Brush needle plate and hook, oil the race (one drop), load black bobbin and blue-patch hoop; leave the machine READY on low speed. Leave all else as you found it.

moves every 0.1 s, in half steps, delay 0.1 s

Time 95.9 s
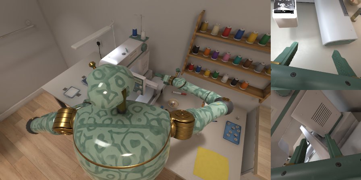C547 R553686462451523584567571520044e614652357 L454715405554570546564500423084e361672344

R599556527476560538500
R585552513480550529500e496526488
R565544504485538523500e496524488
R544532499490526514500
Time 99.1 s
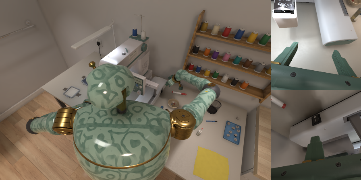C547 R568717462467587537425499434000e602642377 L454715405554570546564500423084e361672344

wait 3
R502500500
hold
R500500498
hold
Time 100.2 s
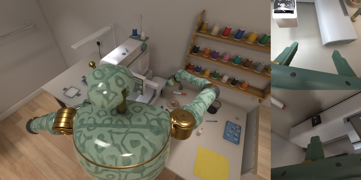C547 R568720462467587537425499434000e601644378 L454715405554570546564500423084e361672344

R505584503
R503586504
R501576504
R495562505
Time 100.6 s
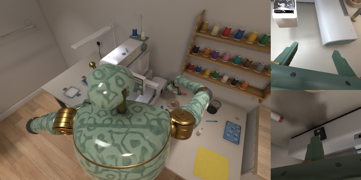C547 R568737463466587537425499433000e594656380 L454715405554571546564500424084e361672344

R491544505
R487522506
R485506508
R487500508
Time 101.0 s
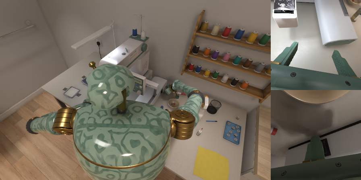C547 R566746465466586537425500433000e588661382 L454715405554571546564500424084e361672344

R487498506
hold
R492496503
hold
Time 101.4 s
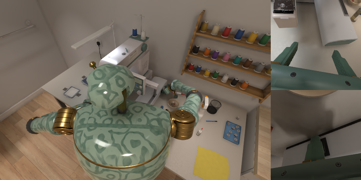C547 R565746466467587537425500434000e587662383 L454715405554571546564500423084e361672344

hold
R513490492
R526478484
R526446484
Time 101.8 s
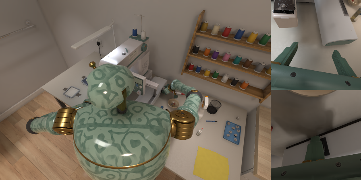C547 R566745465467587537425500434000e591660381 L454715405554570546564500423084e361672344

R517414489e550432486
R511396492498502500500
R512392488496508503512
R526406474489522510500
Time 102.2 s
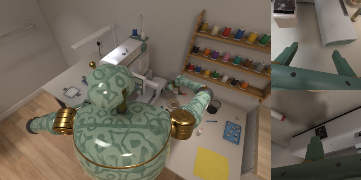C547 R570726462467587538424500435000e602645377 L454715405554570546564500424084e361672344

R541424461480540515517
R549446452473552520500
R552464445469560525512
R556472443467564525500e533468454
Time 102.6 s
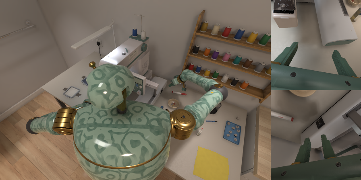C547 R580710452468588535407478471039e611636367 L454715405554570546564500423084e361672344

R558472442467564523505
R556472443469564523500
R556472443469566521500
R556472443469566521500
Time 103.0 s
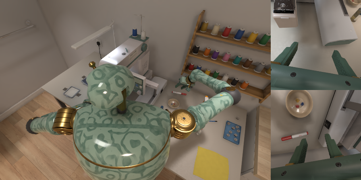C547 R592704439469590530411461525044e618630356 L454715405554570546564500423084e361672344

R556472443469566519500
R558472442469566519500
R556472445471566519500
R556472445470566517500
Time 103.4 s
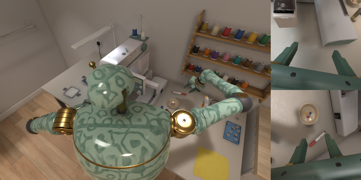C547 R603699428470592526437460567044e622629344 L454715405554570546564500423084e361672344

R556470443470566517500
R558472442470568515500
R556472443470568513500
R554472445472564513500
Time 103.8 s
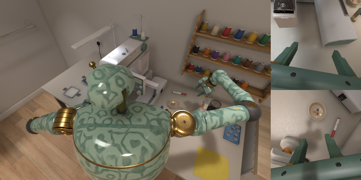C547 R615693416471593521484474595044e624630333 L454715405554570546564500423084e361672344

R551474450474560512500
R539480462479546509500
R526488474487530506500
R512494488492516503500
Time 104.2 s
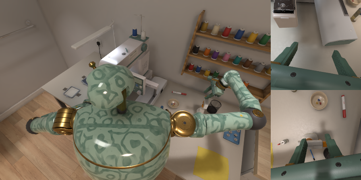C547 R624688406470594517524491597044e625632327 L454715405554570546564500423084e361672344

R503496495
hold
hold
R500500500
hold
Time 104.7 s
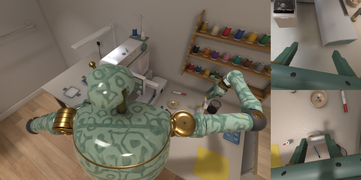C547 R626688405470594516529493596044e625632327 L454715405554570546564500423084e361672344

hold
R498500500
hold
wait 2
B499498500
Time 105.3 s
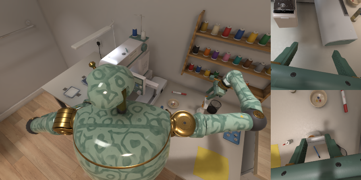C547 R625688406470594516528493596044e625632327 L454715405554570546564500423084e361672344

B496493501
B491486502
B487479502
B483474503
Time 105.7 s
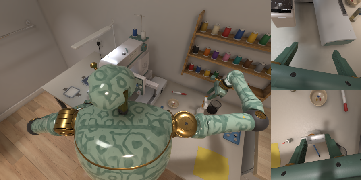C547 R629688404471594515528493596044e630632324 L457715402554570546565500424084e366672340

B481470504
B480467504
B479467504
R502500500 B480468503
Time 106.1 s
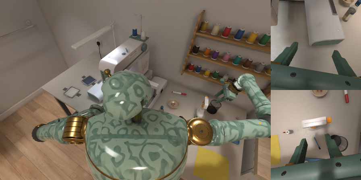C547 R643688395470594515527493596044e644632316 L472715391553571547566500425084e380672329

B482470503
B485475503
B488481503
B492488501
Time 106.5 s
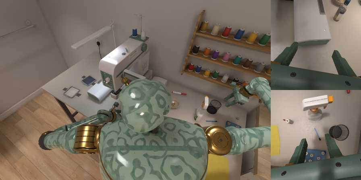C547 R653688389470594515526493596044e655632310 L481715384553571547566501425084e391672321

B496495500
hold
hold
hold
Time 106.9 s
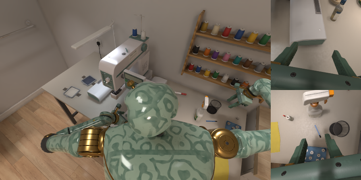C547 R654688388470594515526493596044e656632309 L483715383553570547566500425084e392672320

hold
R498522500500502500500
R494546503500504500500
R493572505502506502500
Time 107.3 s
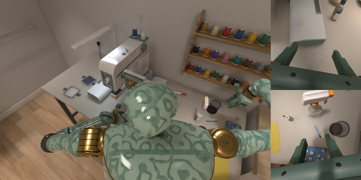C547 R654693388470594515527493596044e656632310 L483715383553570547566500425084e392672320

R491592507502508502500
R491600507502508502500
R489602506502508502500
R489604506502510502500
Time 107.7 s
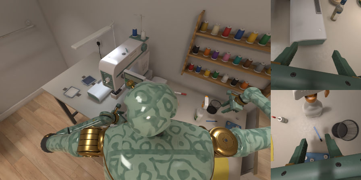C547 R652712390470594517532493594044e656634315 L483715383553570547566500425084e392672320

R489604506502510502500
R491602505502510500500e488532542
R491596505502510500500e486538541
R490576504502508502500e487536532
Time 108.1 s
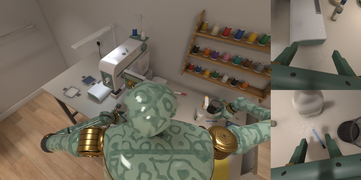C547 R650737391471593521540492592044e653640325 L483715383553571547566500425084e392672320

R494552503
R498526500502502500500
R500508500
hold
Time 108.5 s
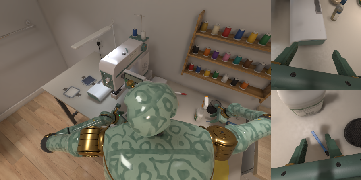C547 R649744391471593522541491591044e651644328 L483715383553570547566500425084e392672320

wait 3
R500498500
R500496500
hold
hold
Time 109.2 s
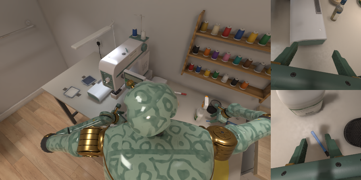C547 R649743392471593522541491591044e651643328 L483715383553570547566500425084e392672320

hold
R500518500500500500485
R500536500500500500482
R500536500
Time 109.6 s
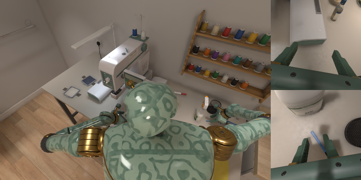C547 R649748392471593522541491591026e650646330 L483715383553570547566500425084e392672320

R500526500
R500512498
hold
hold
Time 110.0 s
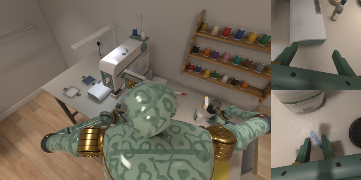C547 R649751392471593522541491591026e649648331 L483715383553570547566500425084e392672320

R500500500
R500500500500500500486
hold
hold
hold
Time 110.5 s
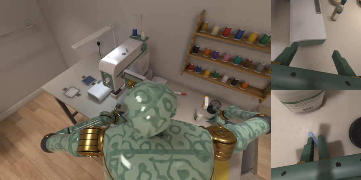C547 R649751392471593522541491591012e649648331 L483715383553570547566500425084e392672320

R500500500500500500488
hold
hold
R500498500
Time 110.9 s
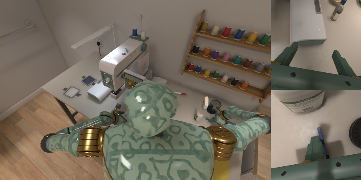C547 R649751392471593522541491591000e649649332 L483715383553571547566500425084e392672320

hold
hold
hold
R504488499498504500510
R510478500496512503524
